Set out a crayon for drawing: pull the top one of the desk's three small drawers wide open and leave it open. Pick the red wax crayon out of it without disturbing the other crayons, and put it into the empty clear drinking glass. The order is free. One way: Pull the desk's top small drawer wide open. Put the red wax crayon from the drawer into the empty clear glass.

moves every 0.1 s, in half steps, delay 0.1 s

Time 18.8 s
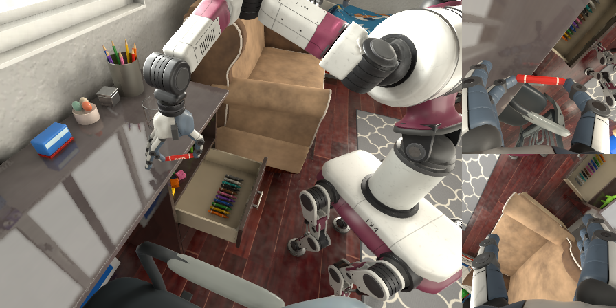C545 R586553484500600500410500456126t500425645i523574647m500574647r477574647e665501494 L469624365501600500597500522073t500549645i523422645m500458646r477422645e512539426

L489526503
L497518501
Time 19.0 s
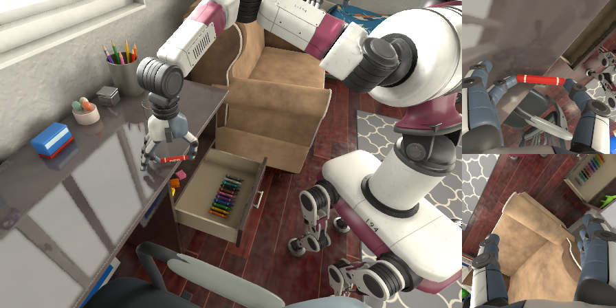C545 R586553484500600500410500456126t500425645i523574647m500574647r477574647e665501494 L467627365500600500597500522073t500549645i523422645m500458646r477422645e511541425

L500508500
hold
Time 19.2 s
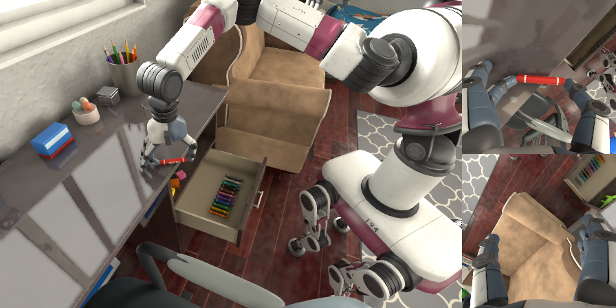C545 R587553484500600500410500456126t500425645i523574647m500574647r477574647e665501494 L467627365499600500597501522073t500549645i523422645m500458646r477422645e511541425

hold
Lt500492500m500511500
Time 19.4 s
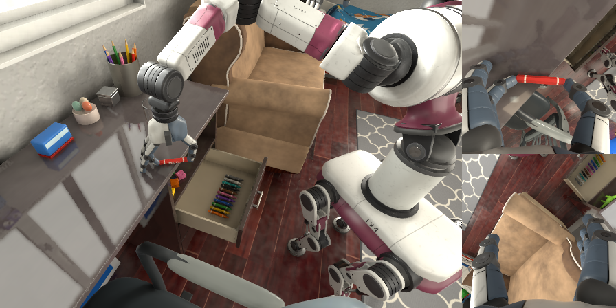C545 R587553484500600500410500456126t500425645i523574647m500574647r477574647e665501494 L467627365499600500597501522073t500549645i523422645m500458646r477422645e511541425

Lt500497500m500504500
Lt500501500m500499500
Lt500502500m500498500
Lt500503500m500496500
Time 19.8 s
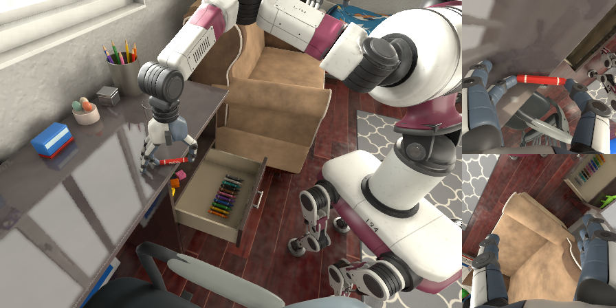C545 R587553484500600500410500456126t500425645i523574647m500574647r477574647e665501494 L467627365499600500597501522076t500551645i523422645m500458646r477422645e511541425

Lt500504501m500495501
Lt500517501i500488494m500476500r500488494
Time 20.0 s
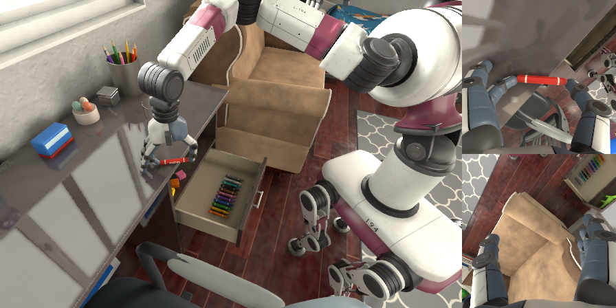C545 R587553484500600500410500456126t500425645i523574647m500574647r477574647e665501494 L468627365499600500597501522078t500553645i523422645m500458646r477422645e511541425

Lt500518501i500486492m500470499r500486492
Lt500515499i500483490m500468497r500483489
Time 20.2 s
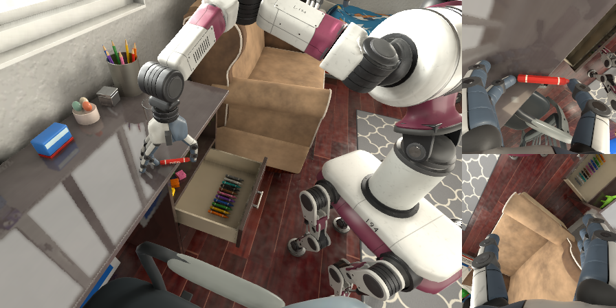C545 R587553484500600500410500456126t500425645i523574647m500574647r477574647e665501494 L468627365499600500597501522104t500564647i523414641m500442647r477414641e511541426

Lt500506499i500485490m500478496r500486489
Lt500500499i500489492m500491498r500489492
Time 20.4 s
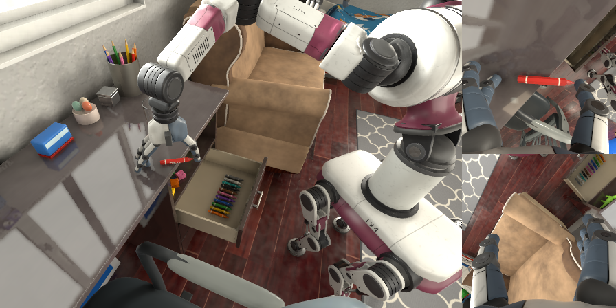C545 R586553484500600500410500456126t500425645i523574647m500574647r477574647e665501494 L467628365500600500597500522126t500569646i523405635m500426644r477405635e511541425

Lt500497499i500493494m500506502
Lt500498499m500512503r500496497
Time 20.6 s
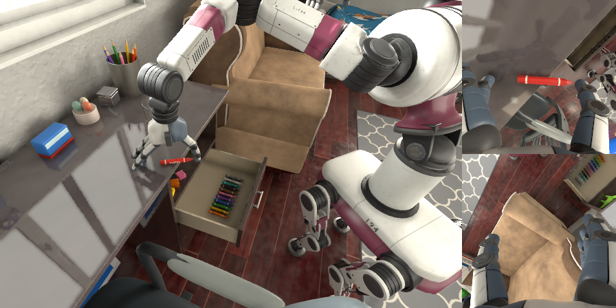C545 R586553484500600500410500456126t500425645i523574647m500574647r477574647e665501494 L467628365500600500597500522124t500567645i523401632m500426645r477398630e511541425

Li500496496
Li500498498m500506501
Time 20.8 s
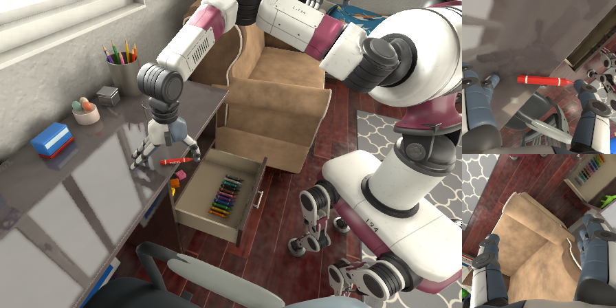C545 R587553484500600500410500456126t500425645i523574647m500574647r477574647e665501494 L467628365500600500597500522118t500567645i523401632m500432646r477399630e511541425

L503496499t500499500i500496497m500506501
L507478495500500504500t500491500m500513501
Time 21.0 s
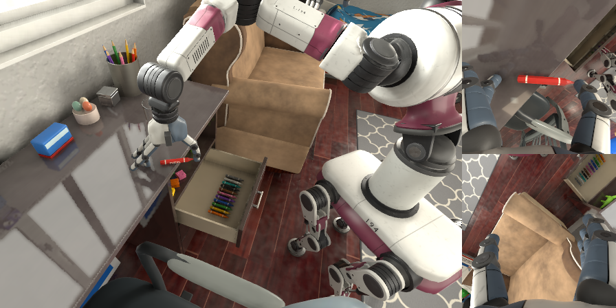C545 R586553484500600500410500456126t500425645i523574647m500574647r477574647e665501494 L468627365499600500597501522114t500566645i523400632m500435646r477399631e511541425

L515460488498500508500t500490500m500513500
L527462478495500518500t500491500m500512500
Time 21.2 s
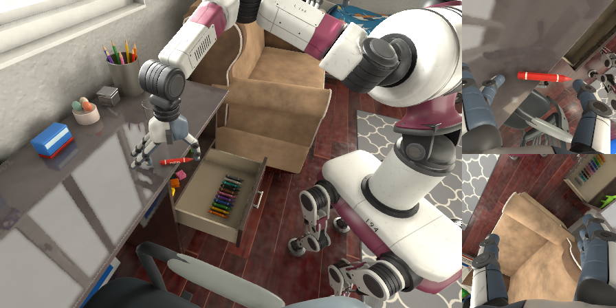C545 R586553484500600500410500456126t500425645i523574647m500574647r477574647e665501494 L469623364496600499597504522101t500561645i523398630m500442647r477399631e513538426

L533474470494500526500t500494500m500512500
L532488472491500531500t500495500m500512500
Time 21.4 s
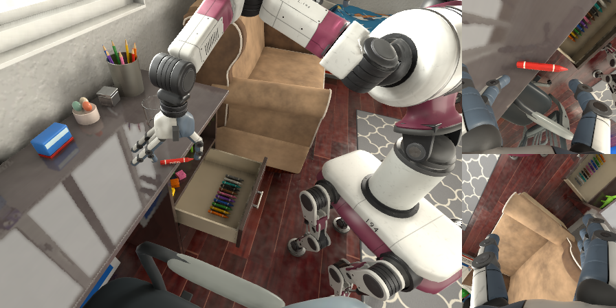C545 R586553484500600500410500456126t500425645i523574647m500574647r477574647e665501494 L473620360484599496596517522089t500557645i523398629m500450647r477399631e515534428

L526496480489498535500t500494500m500512500e522464509
L518504487489496535500t500493500m500512500
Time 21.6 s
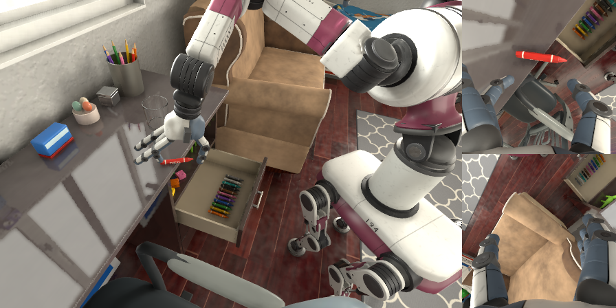C545 R586553484500600500410500456126t500425645i523574647m500574647r477574647e665501494 L475620358471595492593530522079t500554645i523398629m500458647r477399631e517530429

L513508493489496535500t500491500m500512500
L508512497489498535500t500491500m500512500
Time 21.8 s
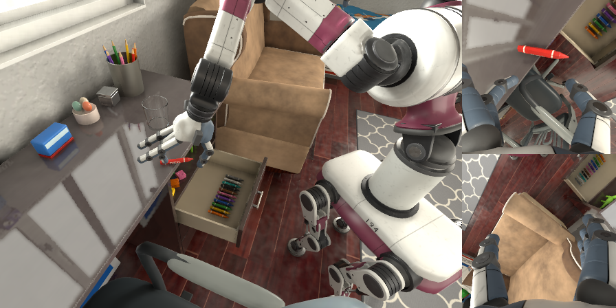C545 R587553484500600500410500456126t500425645i523574647m500574647r477574647e665501494 L476620357462592489589540522070t500551645i523398629m500463647r477399631e519528430

L504512500488496532500t500490500m500512500
L504514502488496532500t500491500m500512500
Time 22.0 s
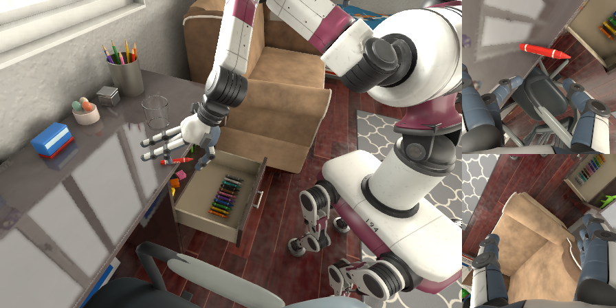C545 R587553484500600500410500456126t500425645i523574647m500574647r477574647e665501494 L477622357449584484582554521056t500544645i523398629m500471647r477399631e519530432

L502516505489496535500t500491500m500511500
L501516507489496535500t500489500m500505500
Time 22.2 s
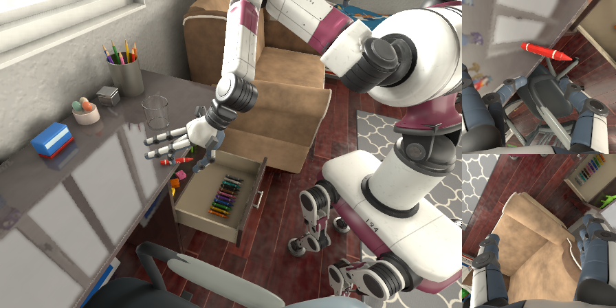C545 R586553484500600500410500456126t500425645i523574647m500574647r477574647e665501494 L477624358439576479574565519044t500540645i523397629m500478647r477399631e519536436

L500516509489496535500t500488500m500505500
L501516512489496535500t500488499
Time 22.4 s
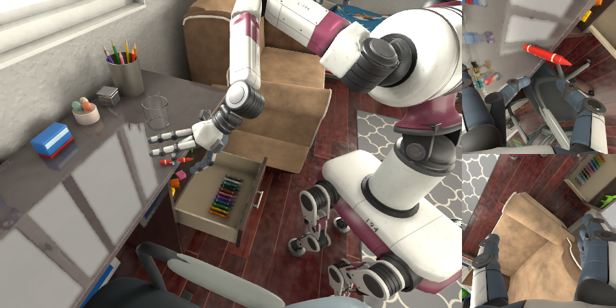C545 R586553484500600500410500456126t500425645i523574647m500574647r477574647e665501494 L477625359430567475565574517036t500533646i523397629m500479647r477399631e519543440

L500516513489496535500t500487499m500502500
L502516514489496535500t500495499m500507498
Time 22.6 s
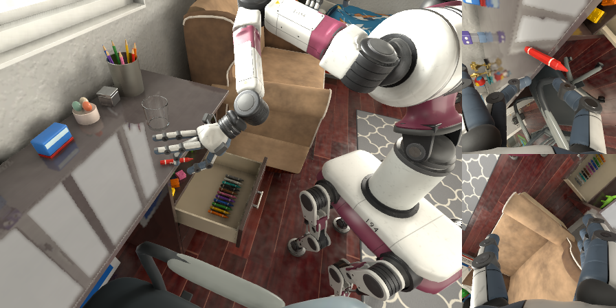C545 R586553484500600500410500456126t500425645i523574647m500574647r477574647e665501494 L477626360424559473557580516030t500528645i523397629m500481647r477399631e520552444

L503516515489496535500t500486496i500503503m500522491r500501501
L507514517489496535500t500495500i500500499m500499500r500498498
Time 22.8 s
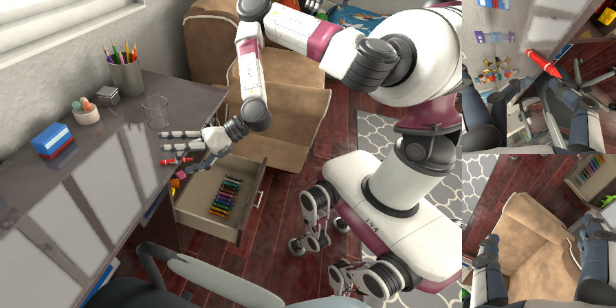C545 R586553484500600500410500456126t500425645i523574647m500574647r477574647e665501494 L477628361418548469546588513020t500524644i523398630m500487645r477399631e523560448

L510514521489496535500t500489497i500502501m500511496r500500499e537580537
L513512522489494535500t500501501i500499499m500488504r500498498e544576536
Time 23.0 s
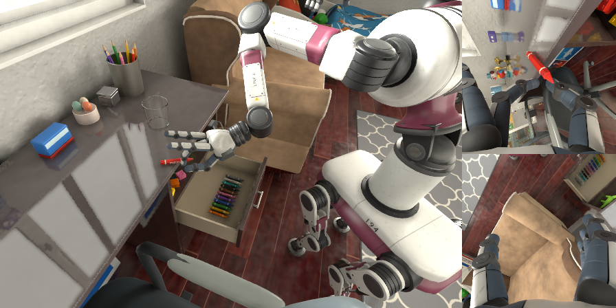C545 R586553484500600500410500456126t500425645i523574647m500574647r477574647e665501494 L478629364413536466535593510012t500519644i523400632m500489644r477400631e526568452

L517510524491494536500i500496496r500497497
L525508526491496536500t500503502i500496496r500496496
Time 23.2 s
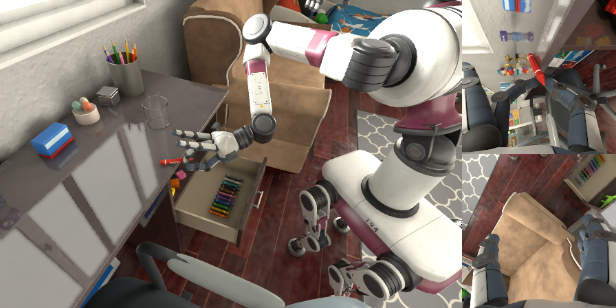C545 R586553484500600500410500456126t500425645i523574647m500574647r477574647e665502494 L480630367409520463519598506018t500520644i523400632m500484646r477401632e531576456

L531504527490496533500i500496496
L527500523491496527500t500501501i500498498r500496496
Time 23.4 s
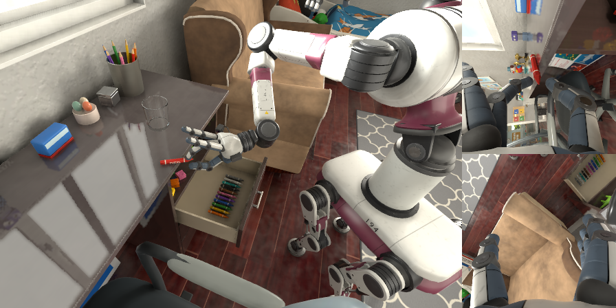C545 R586553484500600500410500456126t500425645i523574647m500574647r477574647e665502494 L483631369408510462510599503021t500520645i523401632m500482646r477401632e537582458

L513498514494496521500r500496496
L489498499495498513500r500496496
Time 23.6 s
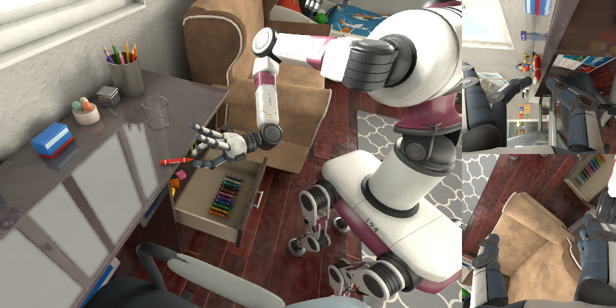C545 R586553484500600500410500456126t500425645i523574647m500574647r477574647e665502494 L485630371408502460502600501022t500521645i523401633m500482646r477401632e539584460

L470498489
L467498485i500498498
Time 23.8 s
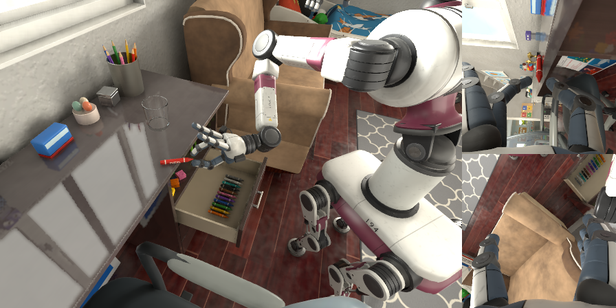C545 R586553484500600500410500456126t500425645i523574647m500574647r477574647e665502494 L482630370408499460499600500022t500521645i523401633m500481646r477401633e538585458

L472500488
L484500492r500496496
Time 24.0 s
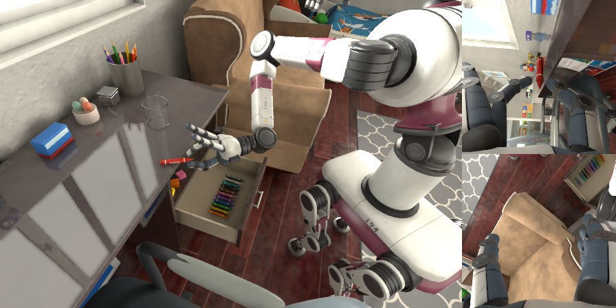C545 R587553484500600500410500456126t500425645i523574647m500574647r477574647e665502494 L478630368408499460499600500022t500521645i523403634m500481646r477401633e536585457

Li500495495
hold
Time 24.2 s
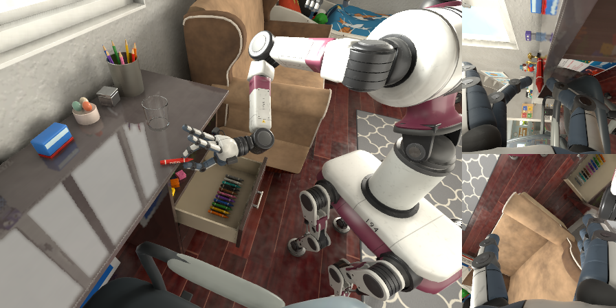C545 R586553484500600500410500456126t500425645i523574647m500574647r477574647e665502494 L478630368408500460500600500022t500521645i523402634m500481646r477402633e536585457

Lr500496496
Lt500496500m500503500
Lt500495500m500504500
Lt500495500
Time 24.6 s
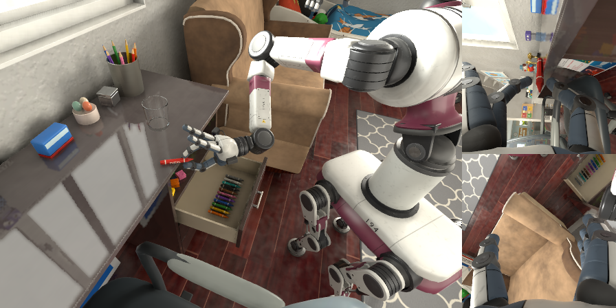C545 R586553484500600500410500456126t500425645i523574647m500574647r477574647e665502494 L478630368408500460500600500018t500519645i523402633m500483646r477402633e536585457

Lt500495500m500504500
Lt500495500m500504500
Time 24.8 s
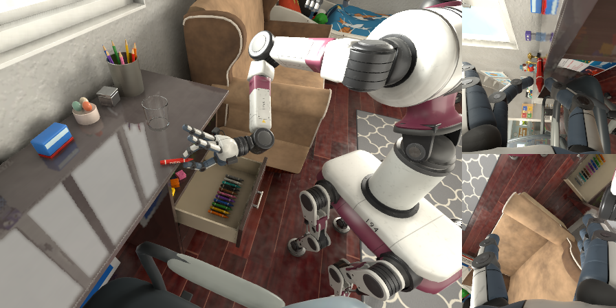C545 R586553484500600500410500456126t500425645i523574647m500574647r477574647e665502494 L478630368408500460500600500013t500516645i523402633m500485646r477402633e536585457

Lt500495500m500504500
Lm500504500
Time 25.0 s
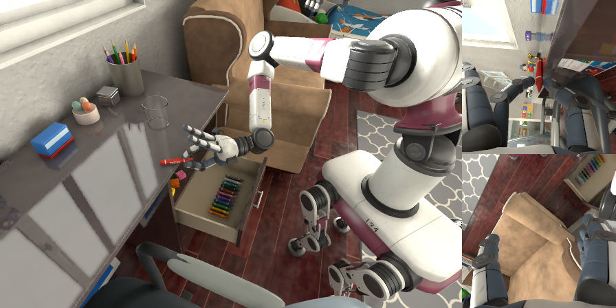C545 R586553484500600500410500456126t500425645i523574647m500574647r477574647e665502494 L478630368408500460500600500010t500514645i523402633m500487646r477402633e536585457

Lt500497498i500496496m500504498r500496497
Lt500494497i500499499m500511495r500499499
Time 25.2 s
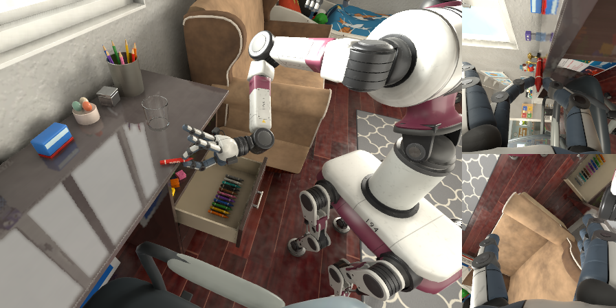C545 R586553484500600500410500456126t500425645i523574647m500574647r477574647e665502494 L478630368408500460500600500008t500513645i523402633m500487647r477402633e536585457

Lt500490495i500502502m500515492r500503502
L500498500i500505504m500514494r500507505
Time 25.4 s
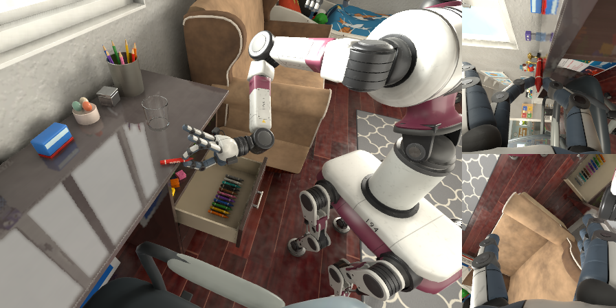C545 R586553484500600500410500456126t500425645i523574647m500574647r477574647e665502494 L478630368408500460500600500007t500513645i523403634m500489646r477401632e536585457

L500486500i500505504m500514494r500506505
L498472504501498498500i500505504r500507505
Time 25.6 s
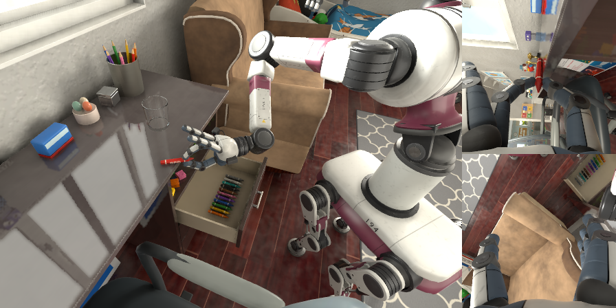C545 R586553484500600500410500456126t500425645i523574647m500574647r477574647e665502494 L478630368408500460500600500006t500512644i523406636m500489645r477405635e536585457

L495458511505496496500i500504503r500507504
L488446519507494490500r500506504
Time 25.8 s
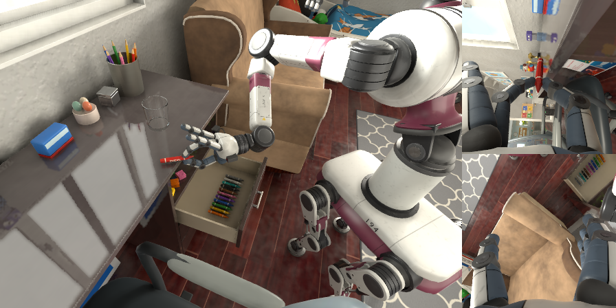C545 R586553484500600500410500456126t500425645i523574647m500574647r477574647e665502494 L478626368409501459501600501006t500512644i523409638m500489645r477408638e536579458

L480438526511490483500i500502501r500507504
L476432533515486479500r500507504
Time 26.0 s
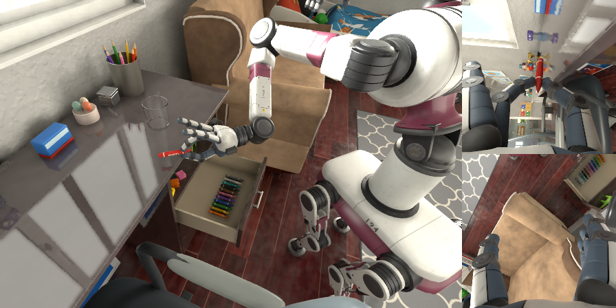C545 R586553484500600500410500456126t500425645i523574647m500574647r477574647e665502494 L476620371410506457505600504006t500512644i523410639m500489645r477412640e536565460

L476430535517484475500
L474434534518484473500i500503502r500504502e547338488
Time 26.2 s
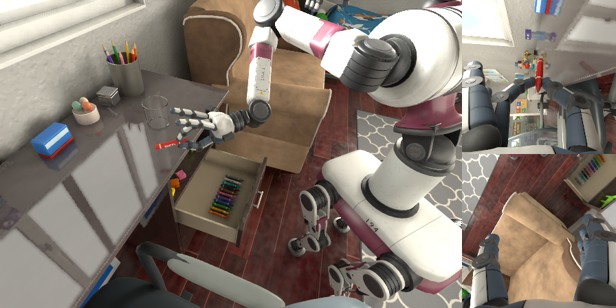C545 R586553484500600500410500456126t500425645i523574647m500574647r477574647e665502494 L473613374414517453513599511006t500512644i523412640m500489645r477417643e540547460

L474438529518486473500i500504502r500503501e551360479
L475442528520486474500
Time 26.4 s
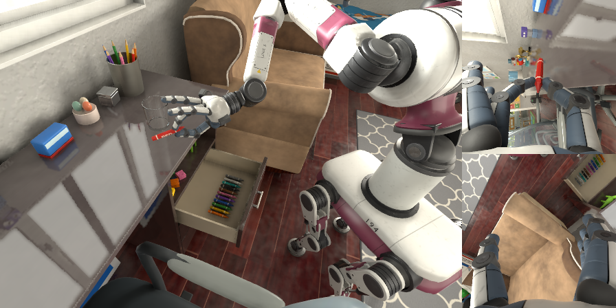C545 R586553484500600500410500456126t500425645i523574647m500574647r477574647e665502494 L471606378419529449522596518006t500512644i523412641m500489645r477419644e545531458

L477446527521484472500r500503501
L478448525521484472500i500503502
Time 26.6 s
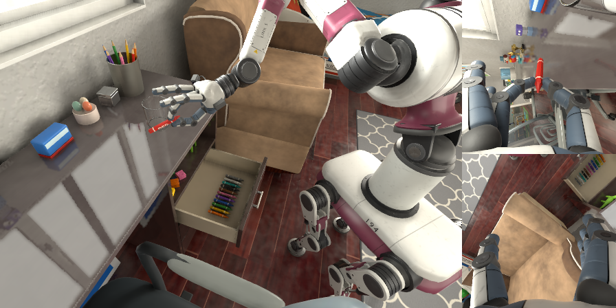C545 R586553484500600500410500456126t500425645i523574647m500574647r477574647e665502494 L468599381427543447532590529006t500512644i523416642m500489645r477421644e550520455

L478454525521486472500i500504502
L479458523519486472500
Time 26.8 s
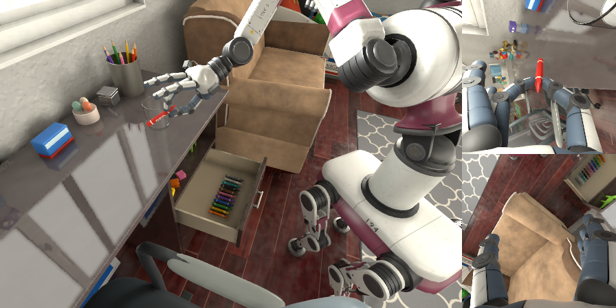C545 R587553484500600500410500456126t500425645i523574647m500574647r477574647e665502494 L465594384434554448539584538006t500512644i523417643m500489645r477422645e554515453

L479460523518486473500i500501500
L479464523520484474500i500501500
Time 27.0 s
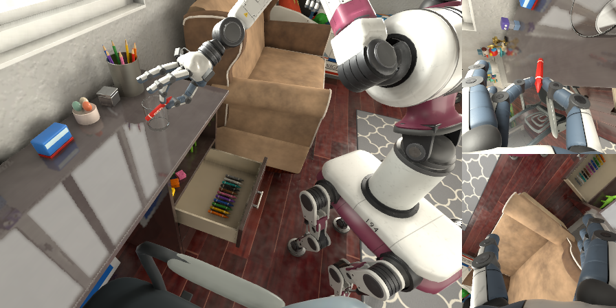C545 R586553484500600500410500456126t500425645i523574647m500574647r477574647e665502494 L464591386441562448544579543006t500512644i523419644m500489645r477422645e556513452

L479468523521484472500i500502501
L480472521521486472500
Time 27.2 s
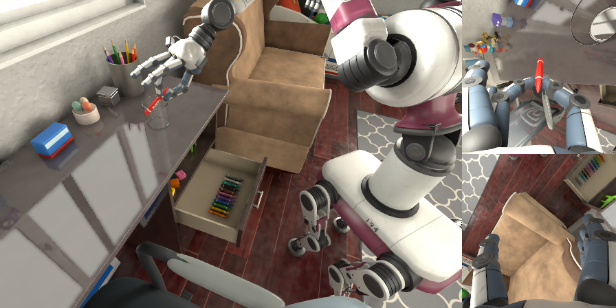C545 R586553484500600500410500456126t500425645i523574647m500574647r477574647e665502494 L461586389453573451550568554006t500512644i523420644m500489645r477422645e554512450

L480474521521486472500e463498476
L481478524521486472500e456508480
